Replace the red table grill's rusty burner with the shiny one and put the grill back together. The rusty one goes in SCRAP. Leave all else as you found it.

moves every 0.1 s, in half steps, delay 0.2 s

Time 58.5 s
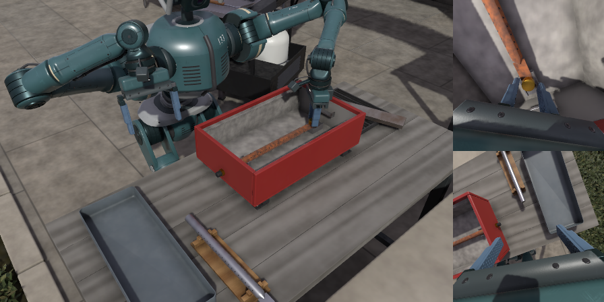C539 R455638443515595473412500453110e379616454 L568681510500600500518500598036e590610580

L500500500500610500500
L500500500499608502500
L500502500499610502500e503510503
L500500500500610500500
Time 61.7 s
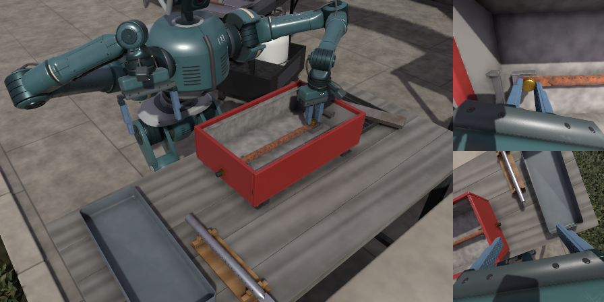C539 R455638443515595473412500453110e380616454 L568681510499600500417500444024e593620581

L504500501501390498500
L504500501502390499500e498492499
L504500501502390499500
L504500501502390499500e496486499
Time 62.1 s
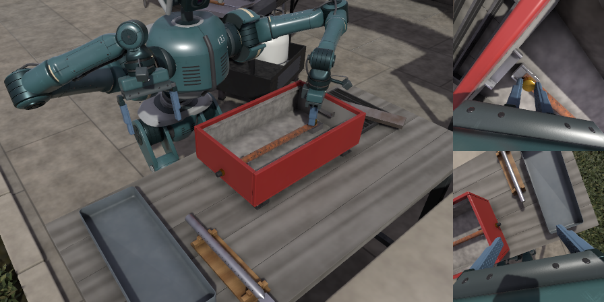C539 R455638443515595473412500453110e380617454 L568681510499600499485499401024e593618581

L503500503502388499500
L503498503502390499500
L503498503504392499500
L503498503504390499500e497484497
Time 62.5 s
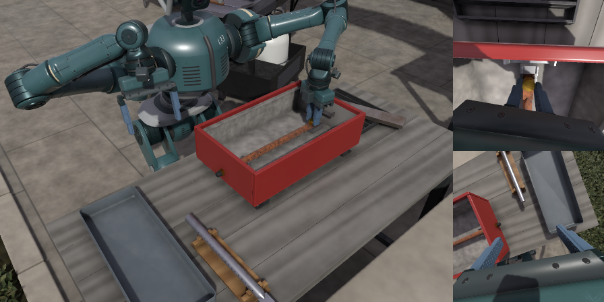C539 R455638443515595473412500453110e380617454 L568681509499600499554499416024e592616581

L503498503502388499500
L503498503502390499500
L503498505502392499500e496486501
L503498505502390499500
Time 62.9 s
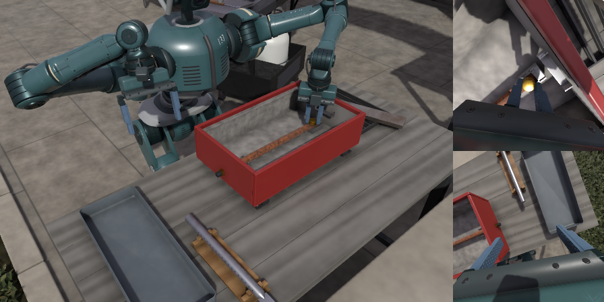C539 R456638443515595473412500453110e379616454 L568681509500600499600500492024e592614580

L503498505502390499500
L501498502502390501500e494484498
L501500502502390501500
L501500502502390499500
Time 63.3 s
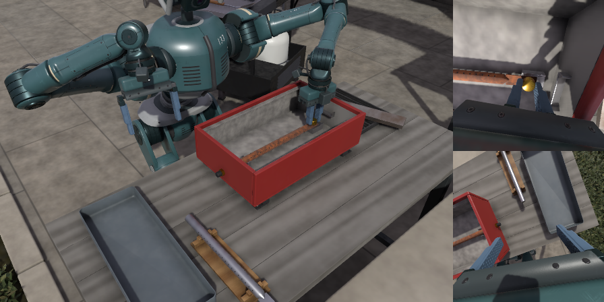C539 R456638443515595473412500453110e380616454 L568680509500600499581500559024e591612580

L501500502502392499500
L499500502502390499500e494482498
L499500502500392500500
L500498500500390500500
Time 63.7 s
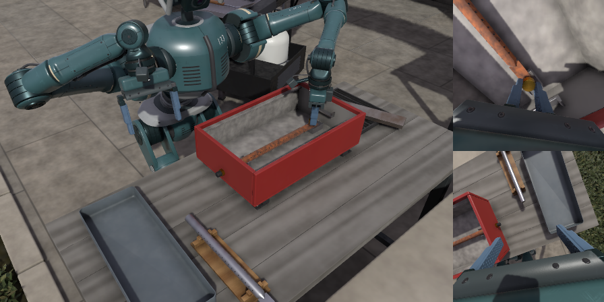C539 R456638443515595473412500453110e380616454 L569681510500600500502500600024e590608580

L500498500500398500500e492482498
L500500500502438501500
L500500500500478500500
L500500500500496500500
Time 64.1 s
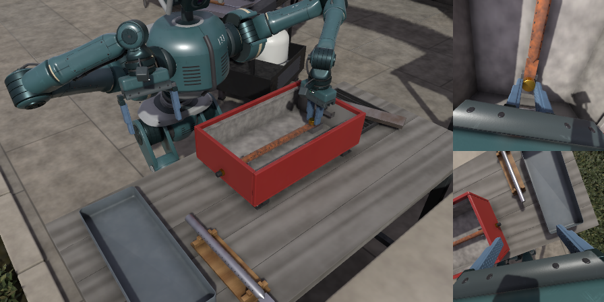C539 R456638443515595473412500453110e380616454 L568680510500600500433500574024e588605579

hold
hold
L500496500
L500492500
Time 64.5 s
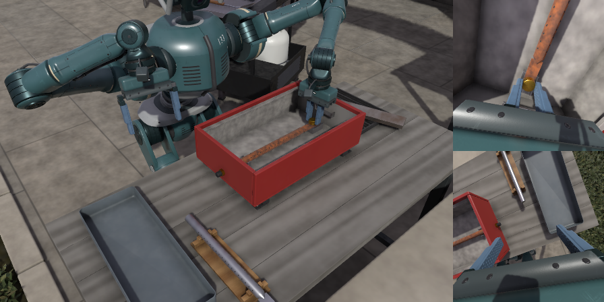C539 R456638443515595473412500453110e380616454 L568680510500600500430500571024e588605579

L500490500
L500490500
hold
hold
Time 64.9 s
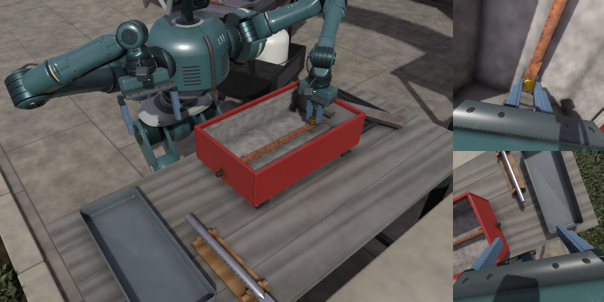C539 R456638443515595473412500453110e380616454 L568679510500600500430500571024e588605580

hold
R513504506500508500460 L500480500
R527508514502516501460 L500458500
R544512522504526501460 L502436501
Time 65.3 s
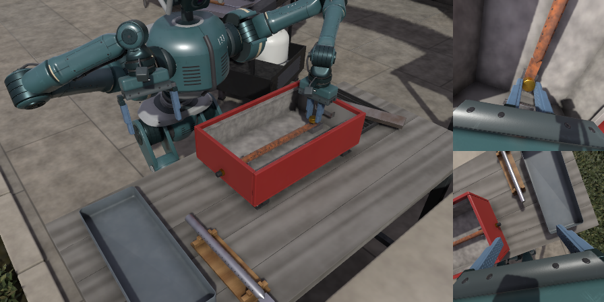C539 R457638443514595472411500455106e380616454 L568677510500600500430500571024e588604580

R555514527504532501460 L503424503
R562516529504536501460 L513420512
R564518530504538501463e575444487 L525428526
R564516532504538501500e578446492 L545450545
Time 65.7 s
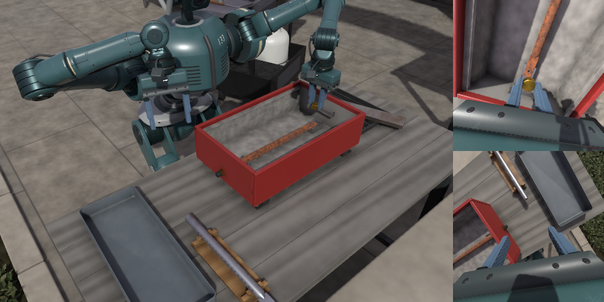C539 R466641448508596472404500473074e388609451 L569664510500600500430500571024e586601583

R564516532502536499500e580452497 L561474562
R565518532504538499500 L568490571
R564516532504538499500 L570498571
R564516532504538499500 L569502569e499538565
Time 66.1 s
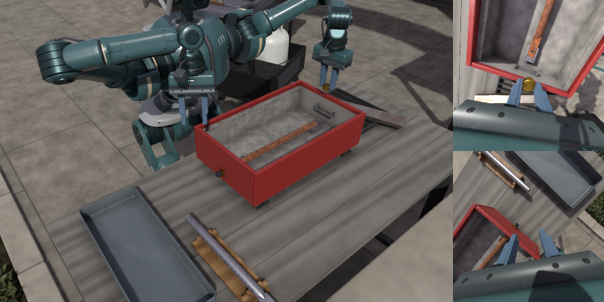C539 R480644455500596473400500501042e406597449 L580654521500600500430500571024e586602594

R564518532502538499500 L564502565e496534555
R565518532503538497500 L549500552
R565518532505536497500 L533500535
R564518532505536497500 L518500516
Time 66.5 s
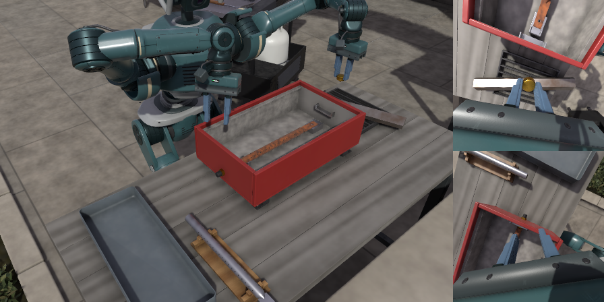C539 R495649462492597478406500533042e429590451 L595654537500600500430500571024e586613610

R564518532503538497500e575490523
R565516532503538497500e574492526 L500500500
R565516532503536497500e572498526
R564516532503536497500
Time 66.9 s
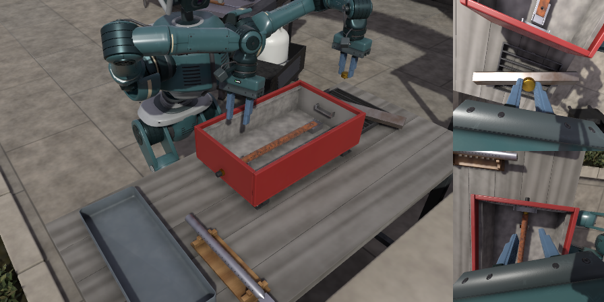C539 R510652469488598483419500558042e446588455 L597654539500600500430500571024e586614612

R558516530503534497500
R547512523502528499500
R533510516501518498500
R517504507501508498500
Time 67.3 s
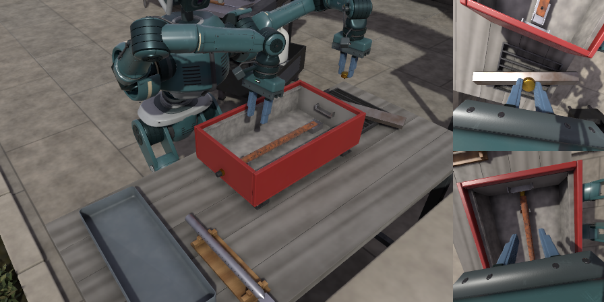C539 R522656476486598489436500577042e459589460 L597654539500600500430500571024e586614612

hold
R500500500
R500500500500500500500
hold
hold
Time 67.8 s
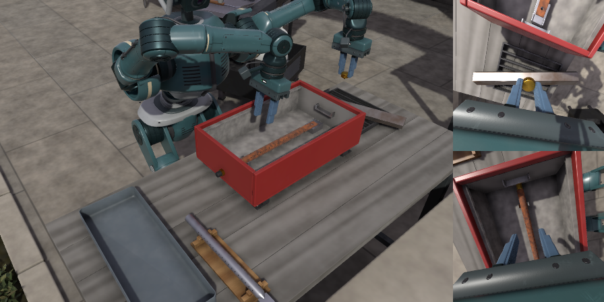C539 R524656476486598489439500579042e461590461 L597654539500600500430500571024e586614612

hold
R500520500503500497500
R501544498505500491500
R501564496508500488500
R502570494510500486500
R501574496510500488500e490530472
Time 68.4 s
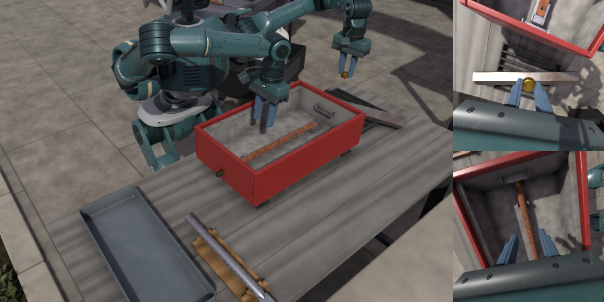C539 R524662476490599492439501579042e460593457 L597654539500600500430500571024e586614612

R501570496507500490500e494528477
R502560499507498492500e497526482
R501548498
R501538498501500498500
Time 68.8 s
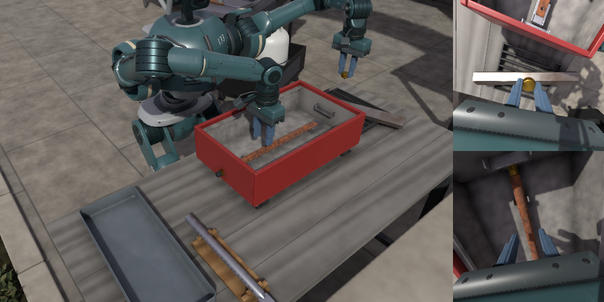C539 R525678476498600499439500579042e459600452 L597654539500600500430500571024e586614612

R500530500
R500518500
R500506500
hold
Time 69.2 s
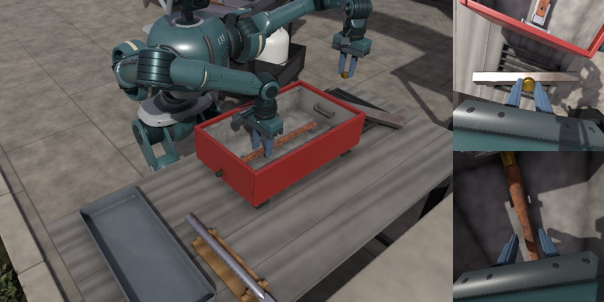C539 R525686475500600500438500579042e460603451 L597654539500600500430500571024e586614612

hold
R500500500500500500460
R500500500500500500460
R500500500500500500462
hold
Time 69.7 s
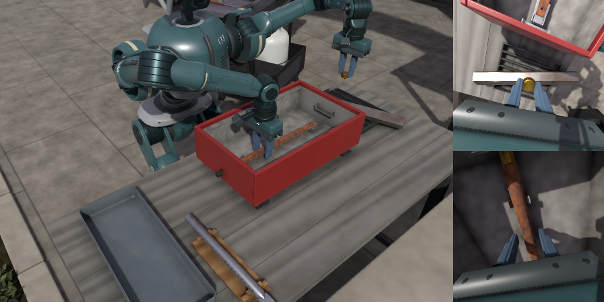C539 R525686475500600500438500579034e460603451 L597654539500600500430500571024e586614612

hold
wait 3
R500498500501500498500
R502496501503500497500
R504494501
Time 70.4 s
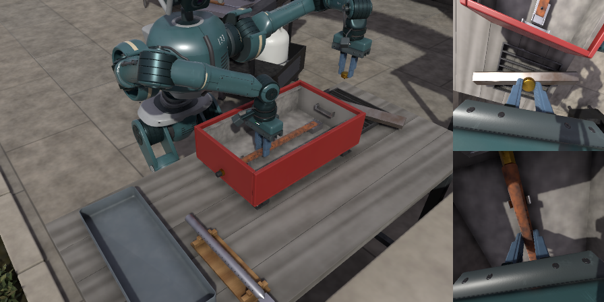C539 R525686475500600500438500579021e460603451 L597654539500600500430500571024e586614612

R505496504
R510498509501500498500
R515498513
R517498513
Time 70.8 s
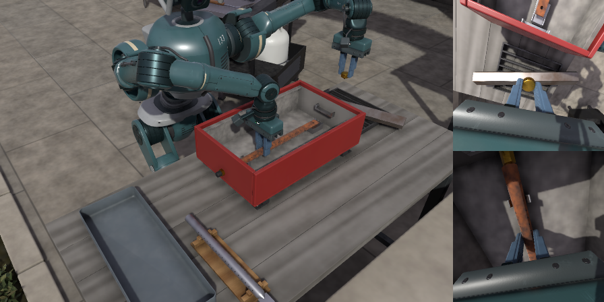C539 R525685476501600501438500579021e460603451 L597654539500600500430500571024e586614612

R515496513
R510496509
R507496504
R504494501
